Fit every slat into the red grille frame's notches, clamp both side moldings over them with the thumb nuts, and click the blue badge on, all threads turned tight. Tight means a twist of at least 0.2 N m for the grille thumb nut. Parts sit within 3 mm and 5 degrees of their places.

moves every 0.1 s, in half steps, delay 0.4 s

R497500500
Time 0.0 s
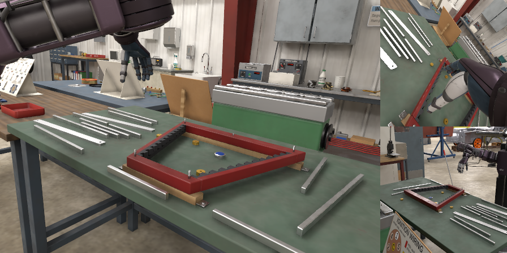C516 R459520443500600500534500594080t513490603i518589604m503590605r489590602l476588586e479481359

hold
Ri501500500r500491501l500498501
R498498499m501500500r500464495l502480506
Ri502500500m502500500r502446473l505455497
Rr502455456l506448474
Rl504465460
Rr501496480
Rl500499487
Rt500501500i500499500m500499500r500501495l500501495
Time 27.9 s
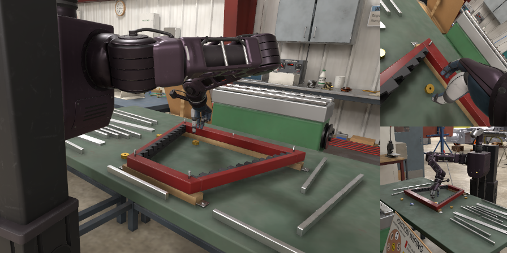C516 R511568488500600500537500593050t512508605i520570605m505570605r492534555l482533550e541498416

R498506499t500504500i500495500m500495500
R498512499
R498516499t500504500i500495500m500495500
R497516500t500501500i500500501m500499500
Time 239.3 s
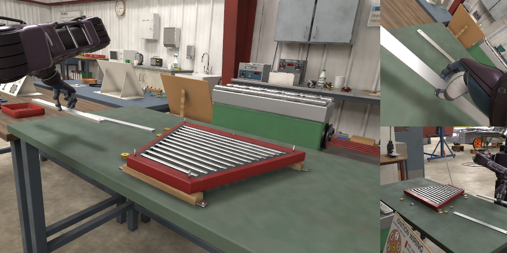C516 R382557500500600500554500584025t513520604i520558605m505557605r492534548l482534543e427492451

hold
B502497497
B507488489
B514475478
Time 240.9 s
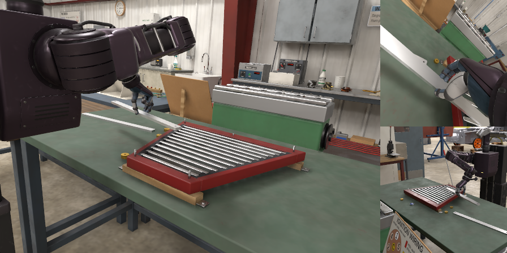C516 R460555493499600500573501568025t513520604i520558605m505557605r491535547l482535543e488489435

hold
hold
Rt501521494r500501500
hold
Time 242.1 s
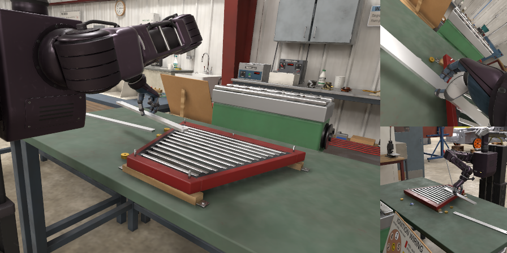C516 R464555491500600500572500569025t512520604i520557605m505557605r491536547l482535543e493488432

R576496429500460500500e586492394
R576496429500462500500e577498386
R577498432498460499500e566500380
R577498432497460500500e553500378
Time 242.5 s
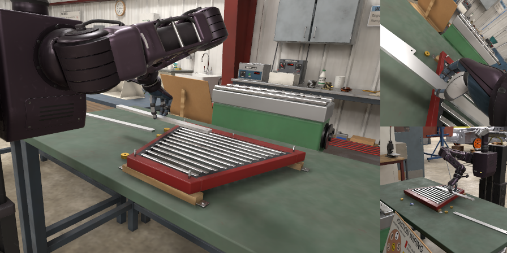C516 R477555480500600500556500583025t512520604i520557605m505557605r491536547l482535543e508485420

R577496432499460502500e544506374
R575496431500462500500e535520373
R577496432500460500500e526538375
R577498432498460499500e516542382
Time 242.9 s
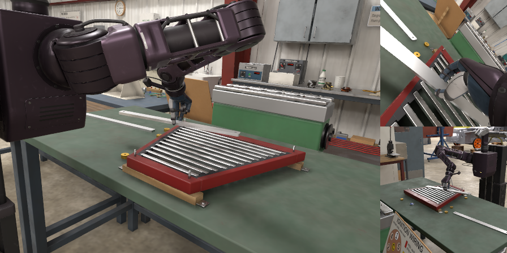C516 R494555466500600500530500596025t512520604i520557605m505557605r491536547l482535543e524484398

R578498430498460499500e507544393
R577498432500460497500
R577496432501458498500
R577496432500458500500
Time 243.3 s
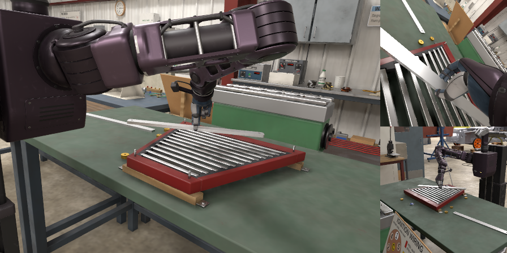C516 R510555452499600500502500600025t512520604i520557605m505557605r491536547l482535543e532488372

R577496432498458499500
R575498435498460499500
R567500439498464499500
R555504448498468499500
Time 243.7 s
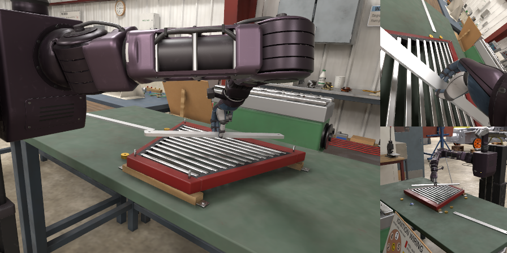C516 R527555437500600501475499597025t512520604i520557605m505557605r491536547l482535543e532496352

R538512466498478499500
R520520482498488499500
R505516493498494499500
R498504499
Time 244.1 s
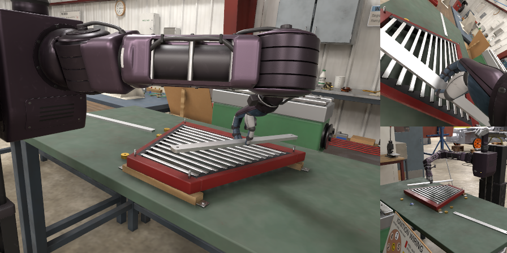C516 R542555424500600501451499587025t512520604i520557605m505557605r491536547l482535543e531501345

hold
hold
Rt503521494i499490498m499489495
hold
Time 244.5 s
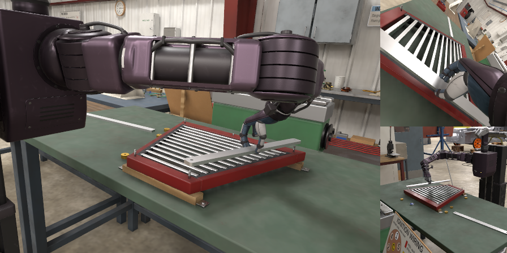C516 R546559420500600500443499582025t511520604i520557605m505557605r491536547l482535543e531503345

R496496502
hold
hold
hold
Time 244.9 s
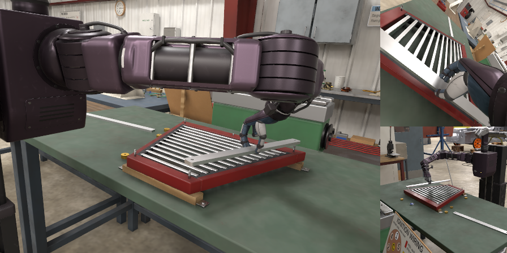C516 R546559420500600500443500582025t512520604i520557605m505557605r491536547l482535543e531503345

R498498499
R500502497499498502500
R500506497498496503500
R500508497497496505500
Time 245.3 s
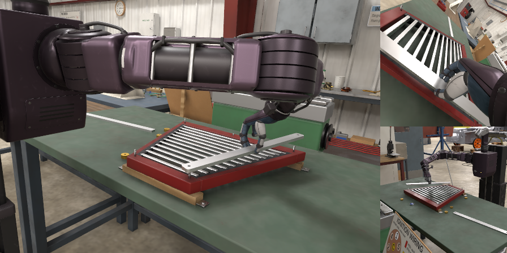C516 R546559421500600500443500582025t513520605i520557606m504557605r491536547l482535543e531503346

R500508497
R501508498499498502500e501498508
R498510499e501496506
R496506502
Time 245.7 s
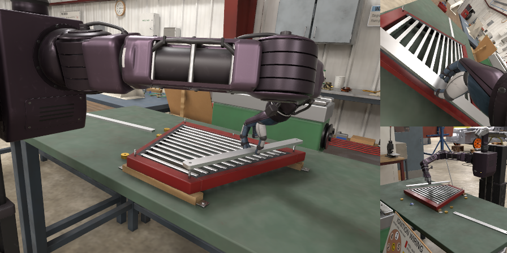C516 R546560420498600499442500581025t513520605i520557606m504557605r491536547l482535543e532503346

R495502504
R495502504
R495502504
R495500504
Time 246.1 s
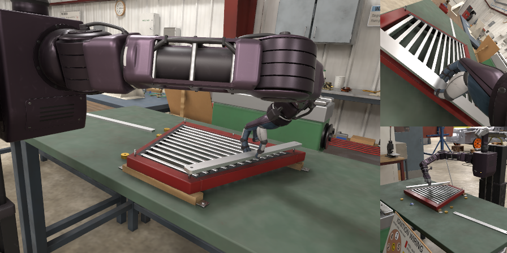C516 R547562420497600498441499581025t513520605i520557606m504557605r491536547l482535543e532503348

R494500505
R493502503
R496504499t500522494i499490497
R498506499
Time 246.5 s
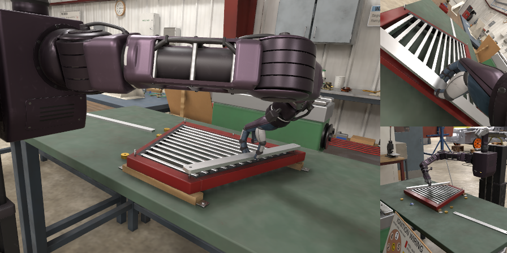C516 R546563421497600498441500581025t513519605i520557606m504557605r491536547l482535543e532503349

R498506499
R498506499
R498506499
R497506500
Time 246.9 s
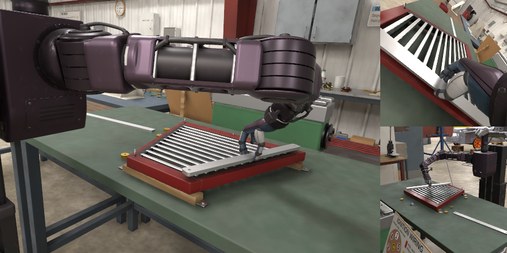C516 R546564421497600498441500581025t512519605i520557606m504556605r491536547l482535543e532503349

R497506500t501522493m500491497
R497504500
hold
hold
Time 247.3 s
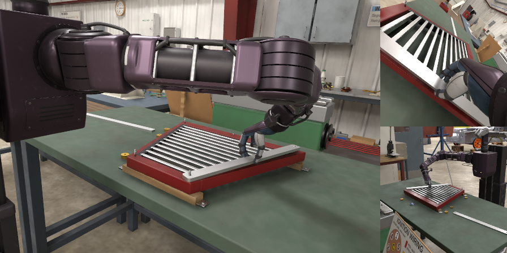C516 R546566421497600498441500581025t512519605i520557606m504556605r491536547l482535543e532504349

R499498502
hold
hold
R497498500
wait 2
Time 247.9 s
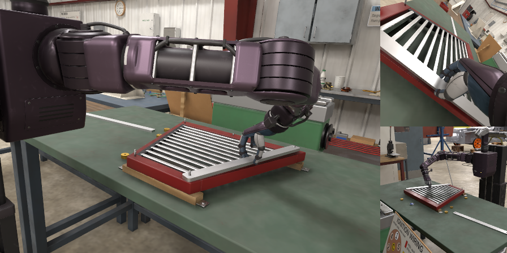C516 R546567421497600498441500581025t512519605i520557605m504557605r491536547l482535543e532504349

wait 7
Rt500511498i500495499m500495499
Rt499500500i500499500m500499500
Rt500498500i500502500m500502500
Rt500496500i500504500m500504500
Rt500492500i500510500m500510500r500500501l500500501
Rr500500503l500498504
Rt500496500i500506500m500506500r500499503l500499504
Ri500501500r500498505
Rt501501500m501500500r500499503l501499503
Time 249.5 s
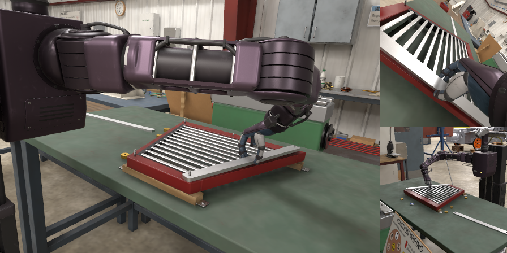C516 R546567421497600498441500581031t512516605i520560606m505560605r491536547l482535543e532504349

Rr500500503
Rr500500502l501499502
hold
Rr500500502l500500501
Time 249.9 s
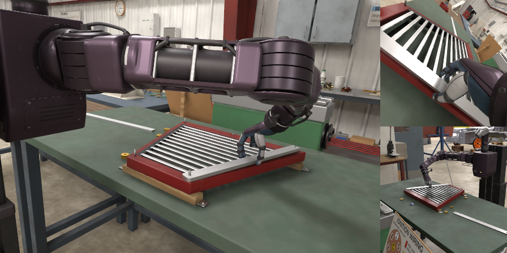C516 R546567421497600498441500581044t512511605i520567606m505567605r492534551l482534546e532504350

Rr500500501l500500501
Rr500500501
Rt500505500i500494500m500495500r500499501
hold
Rt500505500i500494500m500495500
Rt500505500i500493500m500495500
Rt500505500i500493500m500495500
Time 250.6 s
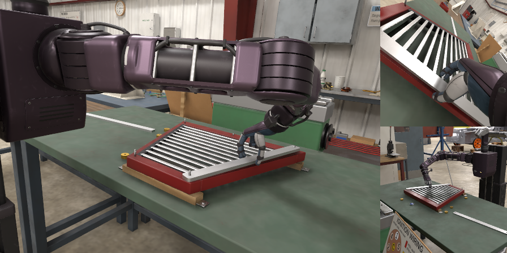C516 R546567421497600498441500581042t513511605i520566606m506567605r492534555l482532550e532504350

Rt500505500i500493500m500495500
Rt500500499i500498499m500495500
Rm500495500
Rt500508498i499493498m500498499r500500499
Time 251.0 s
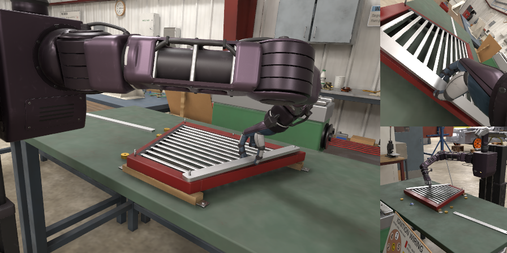C516 R546567421497600498441500581029t513517605i520558606m506560605r492533556l482532550e532504350

Rt501515497i499491498m500497498r500500498l500501498
Rt501520496i499490498m499495497r500500497l501500498
R496504502t501512498i499493499m499497499
R493510503t500505499i499497499m500499500r500500498l501500498
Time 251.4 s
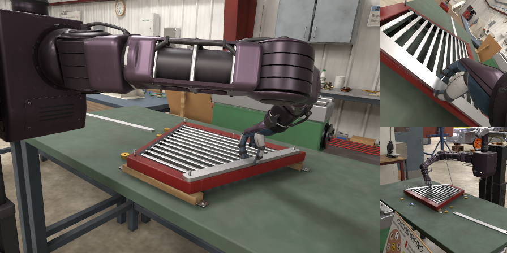C516 R546567421497600498441500581027t513516604i520557605m506556606r492533556l482532550e532504350

R497512498t500507499i499496499r500500498
R500514493t501509498m500499500r500500498
R497514498t501510498i500496499r500500498l500501499
R493514503
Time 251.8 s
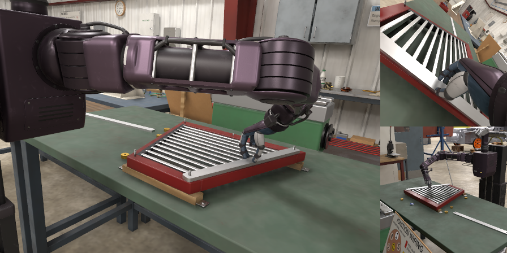C516 R546566421497600499441499581017t513523604i520552605m505553604r492533553l483533548e532504349

R498514499t501512497i500494498m500497499r500501498l500501498
R503514495t502514496m500497499
R500514500
R497514505r500501498l500501499
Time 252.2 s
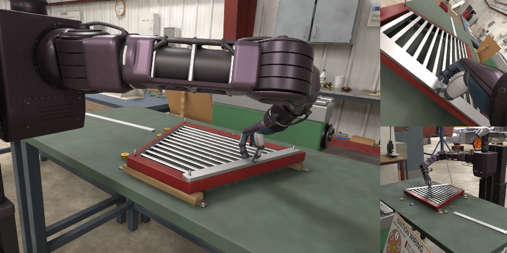C516 R546566421497600499441499581017t512522604i519551605m505553604r492533551l482533546e532504349

R496514502
R498514499
hold
Rr499501499l500500499
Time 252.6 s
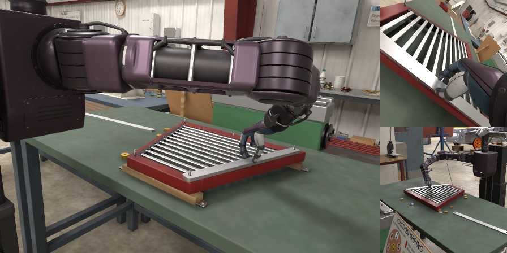C516 R546566421497600499441499581017t513523604i520552605m505554604r492534549l482534544e532504349

hold
hold
R500500503500500500500
hold
hold
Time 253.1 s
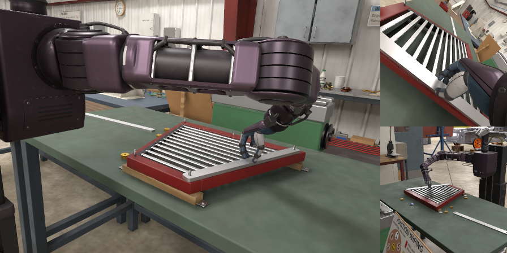C516 R546566421497600499441499581017t513523604i520552605m505554604r491536547l482535543e532504349

hold
R499500502
hold
hold
hold
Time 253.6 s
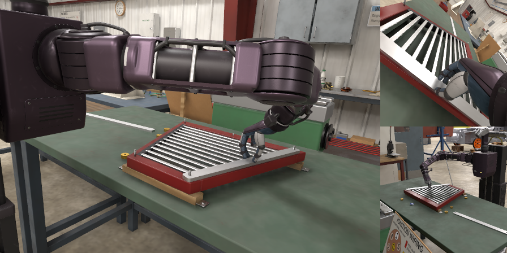C516 R546566421497600499441499581017t514523604i520552605m505554604r491536547l482535543e532504349

hold
Rt500511497i499495498m500498499
Rt499502499i499503500m500504500r500500501l501498502
Rt499493501i500511501m500510501r500498506l500499504
Rt499489500i501514500m500513501r500498507l500499505
Rt499487501i500514500l500499503
R497500500t499489500i500506500m500505500r500500504l500500501
Rt500496500i499502500l500500501
Rt500500501
Rt500502500l501500501
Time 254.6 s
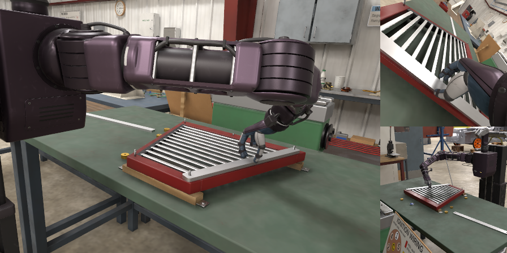C516 R546566421497600499441499581034t513517604i521563605m505564605r491534553l482534547e532504349

Rl501500501
hold
Rl500500501
hold
